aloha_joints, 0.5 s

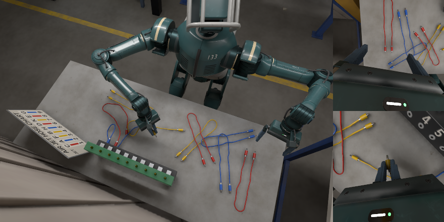R joints 88 47 -96 112 -99 59 12, 465 -105 891, 23 35 -91, 83 -56 0, 12. L joints 106 95 -84 119 -86 90 13, 376 427 1037, 35 -5 -93, -19 -98 -1, 110. Torso joints 351. Base. Camera 744 116 1935, -36 -18 -91, -37 93 -3
[1.858, 1.667, -1.469, 2.076, -1.500, 1.571, 0.231, 1.00, 1.534, 0.815, -1.677, 1.960, -1.729, 1.033, 0.202, 0.11, 0.351, 0.000, 0.000, 0.000]

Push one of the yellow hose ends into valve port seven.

[1.860, 1.664, -1.467, 2.074, -1.499, 1.574, 0.231, 1.00, 1.470, 0.980, -1.678, 2.048, -2.221, 1.100, 1.055, 0.00, 0.350, 0.000, 0.000, 0.000]
